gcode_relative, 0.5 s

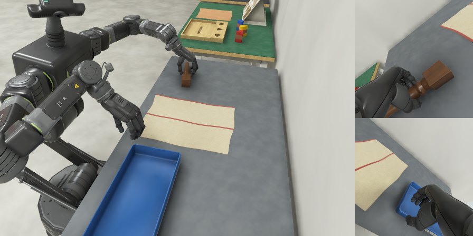R 426 -244 117, 0 0 -100, 100 0 0, 36, tips 15 21 125, 21 72 125, 4 72 126, -12 73 122, -28 75 109. L 490 364 24, 0 0 -100, -99 -15 0, 34, tips 15 -20 124, 21 -70 126, 4 -69 126, -12 -69 122, -28 -70 109. Base. Camera 723 -878 690, -17 78 -60, 97 24 3

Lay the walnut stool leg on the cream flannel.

T1 G91 G1 X0.0 Y0.0 Z0.0 A0.0 B0.0 C0.0 S35.8
T2 G91 G1 X0.0 Y0.0 Z0.0 A0.0 B0.0 C0.0 S16.9
T2 M100 (thumb) 1.1 -15.3 -4.3
T2 M100 (index) 0.0 6.3 -2.7
T2 M100 (middle) 0.0 1.2 -1.2
T2 M100 (ring) 0.0 2.5 0.0
T2 M100 (little) 0.0 1.6 0.0
